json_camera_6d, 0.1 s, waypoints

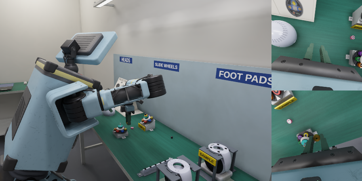R -47 202 1110, 1 97 23, 34 22 -91, 23. L -199 153 1374, 44 79 42, 43 22 -87, 23. Base. Camera 578, 1 -97 -24
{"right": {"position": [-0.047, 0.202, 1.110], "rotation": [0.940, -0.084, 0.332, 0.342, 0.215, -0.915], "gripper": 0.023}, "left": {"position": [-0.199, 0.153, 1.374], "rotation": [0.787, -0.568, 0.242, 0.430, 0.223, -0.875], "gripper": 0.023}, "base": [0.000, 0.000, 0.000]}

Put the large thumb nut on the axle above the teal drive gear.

{"right": {"position": [-0.071, 0.197, 1.125], "rotation": [0.933, -0.080, 0.351, 0.360, 0.214, -0.908], "gripper": 0.000}, "left": {"position": [-0.199, 0.153, 1.373], "rotation": [0.787, -0.568, 0.242, 0.430, 0.223, -0.875], "gripper": 0.023}, "base": [0.000, 0.001, 0.001]}
